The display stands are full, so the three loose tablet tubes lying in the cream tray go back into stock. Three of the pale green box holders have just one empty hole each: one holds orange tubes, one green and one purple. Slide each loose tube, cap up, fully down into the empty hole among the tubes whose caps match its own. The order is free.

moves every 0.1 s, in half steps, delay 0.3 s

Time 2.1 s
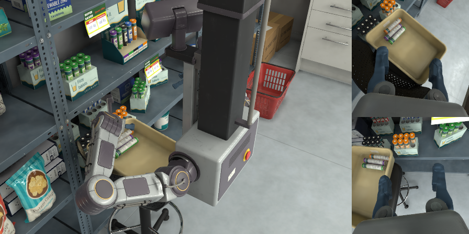C538 R501734617427563526532499595072e530662564 L451717522514564575598503480072e448693421

hold
B499499504
B498497514
B496495529
B493493543
B491490555
B490488564
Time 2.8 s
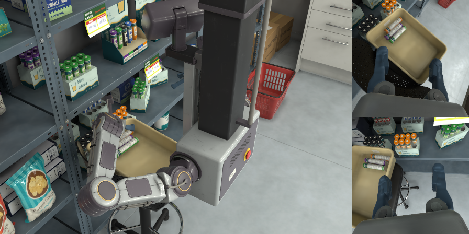C538 R498734617426563524530499595072e529662564 L451717520511564576598503483072e449693420

B489487570
B489486574
B489486574
B489487572
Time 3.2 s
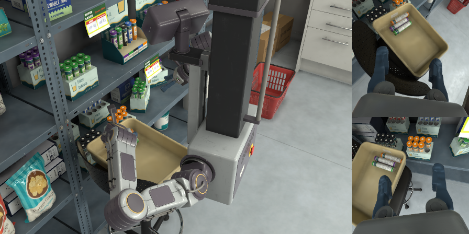C538 R482734609423563509510499599072e522662564 L455717505496564577600503502072e474693406

B490488566
B491489558
B493491547
B495494534
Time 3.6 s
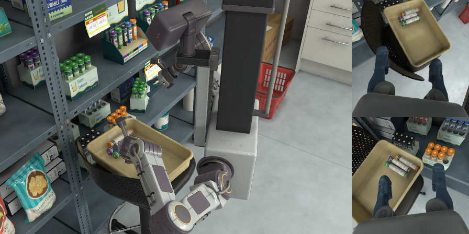C538 R467734598423563492489499599072e515662562 L462717490480564574597503524072e502693398

B497497519
hold
hold
hold
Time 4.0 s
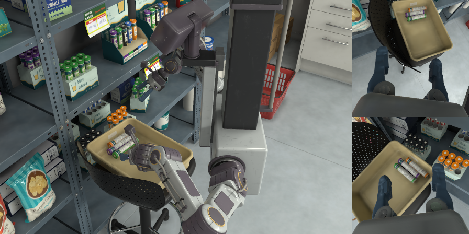C538 R460734592424563484479499598072e512662561 L467717484472564572594503534072e515693396

hold
hold
R473532481504508508466 L491492458
R445564464509516516500e449532478 L479484415
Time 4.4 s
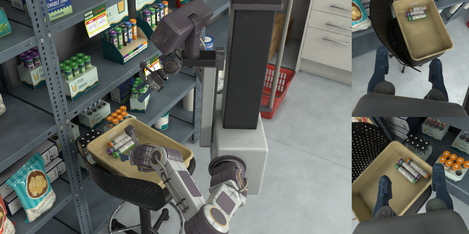C538 R460734591424563484478499598072e512662561 L467717484472564571594503534072e517693396

R426588448513522522500e433546468 L470478381
R424592443513522524500e435552462 L470476373
R426594444515522524500e438558448 L470478375
R430592448515522522500e452558438 L472478377
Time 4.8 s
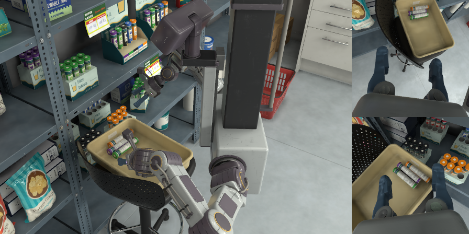C538 R454741588420559490484495599068e508664559 L465716475472564571594503534072e519696394

R444578448518514513500e474526491 L470478375
R458554447522506505500e492498574 L470478375
R475528457526500497500e501488602 L470478377
R483510467530496491500e501496576 L472480387
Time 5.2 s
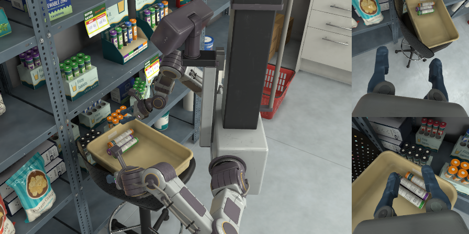C538 R440759578413549507499484599038e496675552 L459711450472564572594503534072e524700391

R491506472532492485500e501500524 L479484419e489446526
R497508472531492479500e500500496 L489490456
R503508474531490477500e504498486
R507506478533488475500e507494476
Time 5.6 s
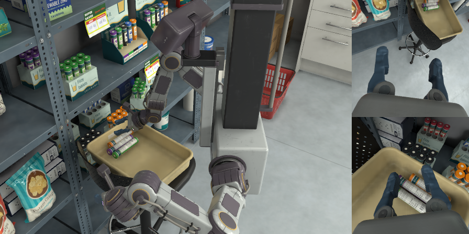C538 R436763572414550512496470595038e496674564 L455708432473564572594502534072e523695393

R507504478533486473500e509492466
R507502476533486473500e513490460
R509500478533488471500
R511500478533486471500
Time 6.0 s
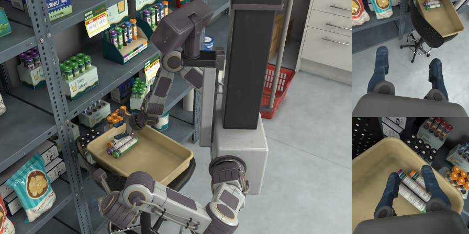C538 R437765568421558517485453587038e496673563 L454707429472564572594503534072e522691396

R511500480535486471500e509496476
R511500480535486471500e505498482
R511498480535486471500e501502482
R511498480533486471500e497504484
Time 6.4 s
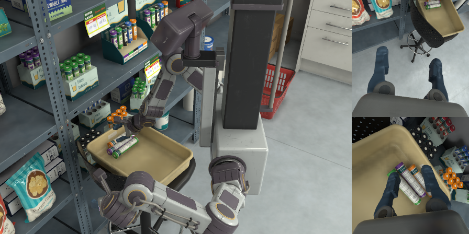C538 R438765564430567524469441575038e499672556 L454707429472564571594503534072e522690396

R511498478533486471500e495506484
R511500480531488473500e490510490
R508500486523492481500e492510494
Re494506498
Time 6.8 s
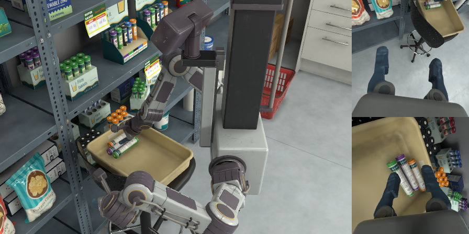C538 R440765560440573533452434558038e499672553 L454707429472564571594503534072e522690396

R502500498
hold
hold
R500524510496502486500
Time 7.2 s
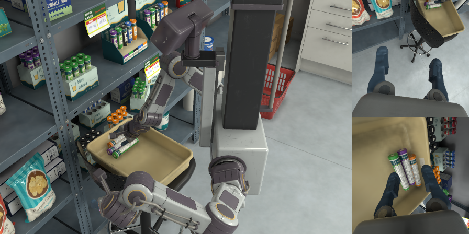C538 R442764558446574540443433547038e498673551 L454707429472564571594503534072e522690396

R503546520491506472500
R505564528487508464500 L500500500
R507566530487508462500
R507568528487508460500
R507564526487508462500
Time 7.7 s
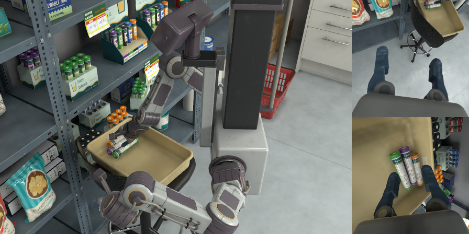C538 R442769560454580539437440550038e494676555 L454707429472564571594503534072e522690396

R505544518491506474500
hold
R502506502498500496500
hold
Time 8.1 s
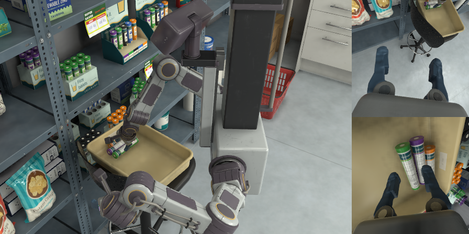C538 R443780564473590534429458557038e489682560 L454707429472564571594503534072e522690396

hold
R498518508
R498534514
R500542514
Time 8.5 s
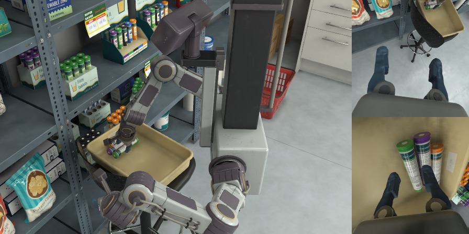C538 R443782565479592533428463558038e488684562 L454707429472564571594503534072e522690396

R500536508
R500528502
R498518500
R502510498
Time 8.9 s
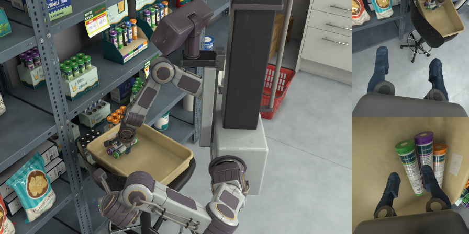C538 R443787567479592533428463558038e486687562 L454707429472564571594503534072e522690396

R506504496
R512500490
R518498485
R523498481
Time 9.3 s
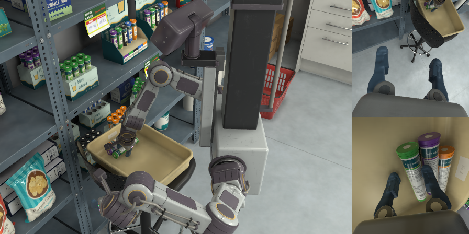C538 R443791567479592533428463558038e484689562 L454707429472564571594503534072e522690396

R525498479
R527500479
R525498479
R518492485
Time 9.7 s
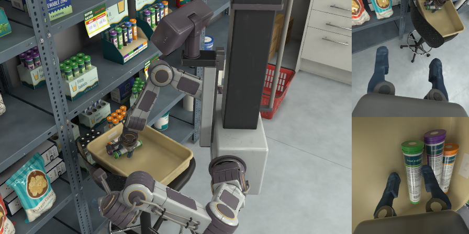C538 R446790565479592533428463558038e485688561 L454707429472564571594503534072e522690396

R508488492498500498500
R494488496492496488500
R482490497483492477500
R474492497479490469500
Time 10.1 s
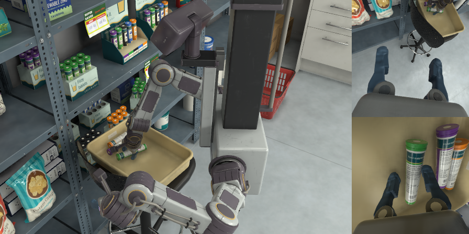C538 R450789562479592533428463558038e486686560 L454707429472564571594503534072e522690396

R472492497477488467500
R472492495475488467500
R474492495475488469500
R482494497483492479500
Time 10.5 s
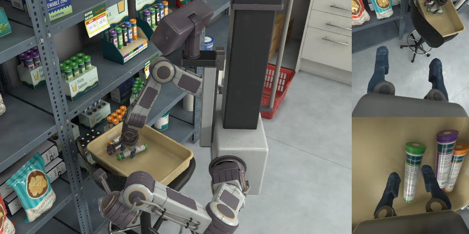C538 R448788561488596525422475558038e486686564 L454707429472564571594503534072e522690396

R492498498492496488500
hold
hold
hold
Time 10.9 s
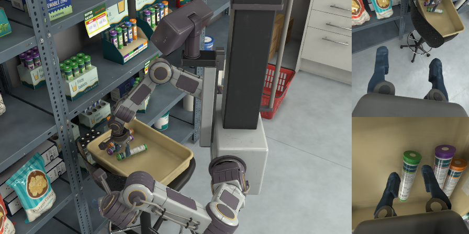C538 R443787560505599511416498554038e484690567 L454707429472564571594503534072e522690396

R498500500500514500500
R498500500500526500500
R500500498500536500500
R500500498500538500500
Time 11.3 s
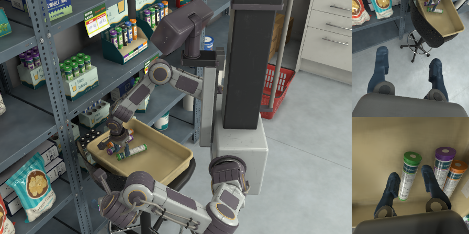C538 R443787560507599510416500554038e484691567 L454707429472564571594503534072e522690396

R500500498500540500500
R498500498500538500500
R500502498500536500500
R500508500500532500500
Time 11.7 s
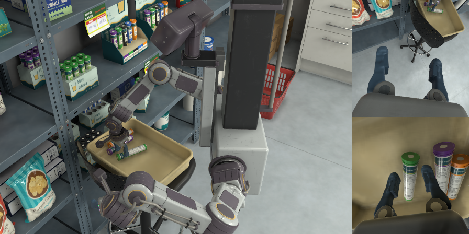C538 R443787560509599509429500570038e483692569 L454707429472564571594503534072e522690396

R500520500500522502500
R498530500
R500528500
R500520500
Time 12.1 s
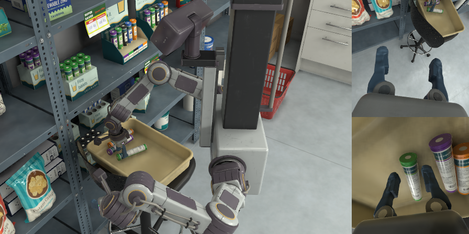C538 R443787560510599507444500583038e483693570 L454707429472564571594503534072e522690396

R500512500500500500500
hold
hold
hold
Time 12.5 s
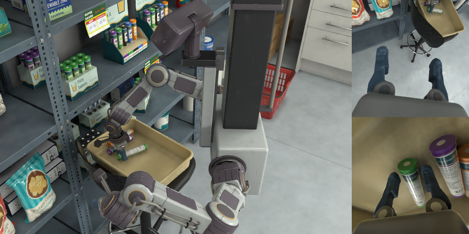C538 R443791560510599506448500585038e482696570 L454707429472564571594503534072e522690396

R500500500500500500462
hold
hold
hold
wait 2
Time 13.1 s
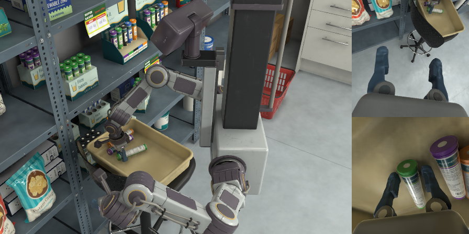C538 R443792560510599506448500585038e481697570 L454707429472564571594503534072e522690396

hold
hold
hold
hold
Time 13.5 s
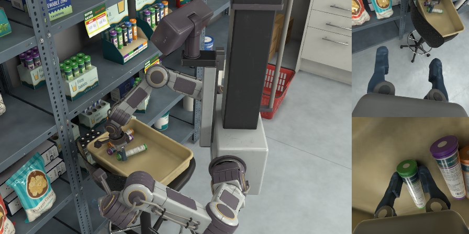C538 R443792560510599506448500585026e481697570 L454707429472564571594503534072e522690396

hold
hold
R500486500
R500466500
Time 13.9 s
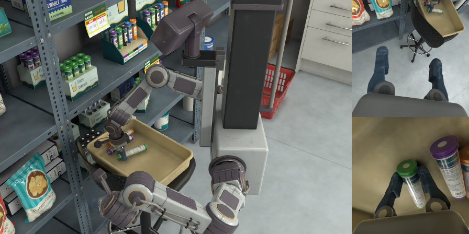C538 R443792560510599506448500585026e481697570 L454707429472564571594503534072e522690396

R500430500
R500402502
R502390510500504504500
R507396520498508508500
R509412534498512514500e553434536
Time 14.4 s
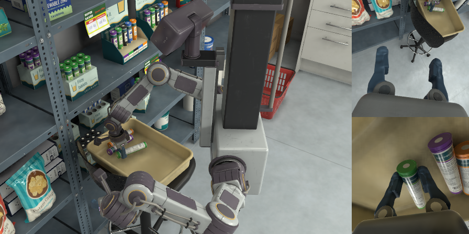C538 R443787560510599506448500585026e483693571 L454707429472564571594503534072e522690396

R514428546497516520500
R516442557497522526500
R518452565497524530500
R518458571497526534500
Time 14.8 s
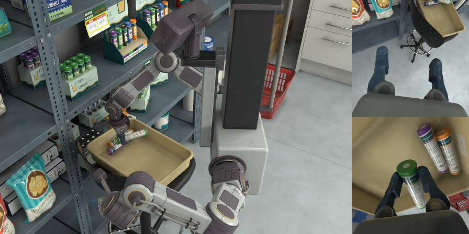C538 R444767564503600505452497588026e493679577 L454707429472564571594503534072e522690396

R518462571497526534500
R518464571497528534500
R518466571497528534500
R518474569497528534500
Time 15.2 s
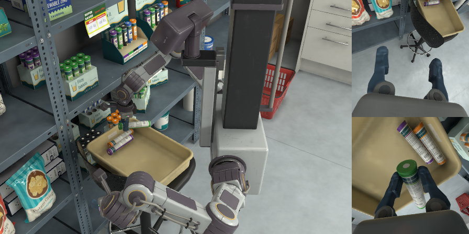C538 R447759575485599504466491594026e506673591 L454707429472564571594503534072e522690396

R518482569497526534500
R518492567497526534500
R518500567497526536500
R516512563497526534500e561572582
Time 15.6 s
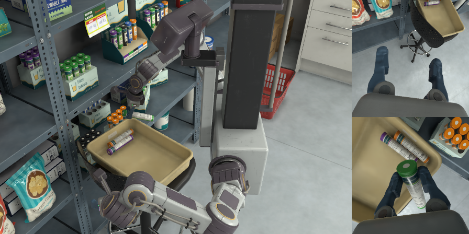C538 R450753587465594506485488598026e519673603 L454707429472564571594503534072e522690396

R516520559497526534500e558640610
R516530559497528534500
R516538561499528534500
R516546563499528534500e549754540
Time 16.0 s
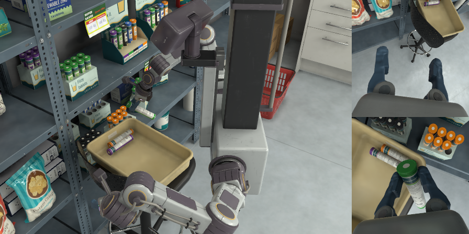C538 R452753598449586510501489599026e528678612 L454707429472564571594503534072e522690396

R516550561499528534500e560740500
R518554563497530534500e579706467
R522552565499530534500e596660447
R520540553501524524500e581600455
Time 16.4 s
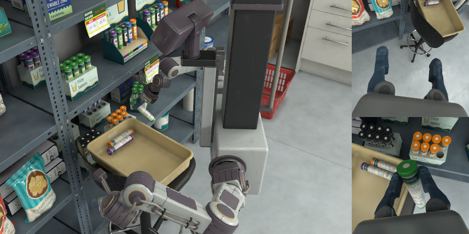C538 R455759608434574516517493598026e538717628 L454707429472564571594503534072e522690396

Re549548472
R506506514
hold
R500500502500502500500
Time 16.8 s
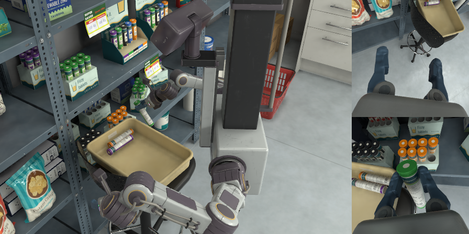C538 R457768617425560526533500595026e551747622 L454707429472564571594503534072e522691396

hold
hold
hold
B498495500
